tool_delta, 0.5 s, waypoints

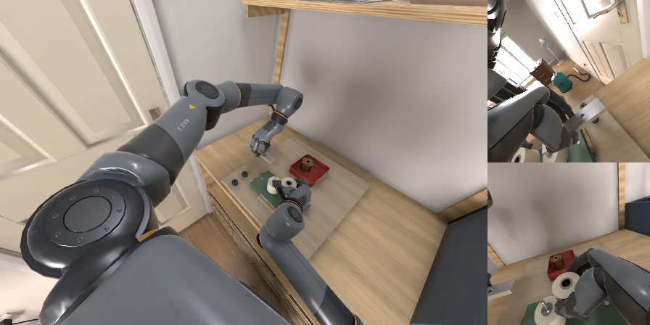R 167 501 348, -19 61 77, 97 0 24, 47, tips 18 13 124, 26 75 125, 6 78 124, -14 43 56. L 69 465 499, -3 100 -3, 77 4 63, 22, tips 16 -27 123, 25 -66 125, 6 -66 125, -14 -43 56. Base. Camera 639, 0 73 68, 100 0 0

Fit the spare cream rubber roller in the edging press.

R494500505500500500485t503533492i498481496m500483496r500500500 L500500500500500500486t502476492i499513496m500512495r500500500 B500500500
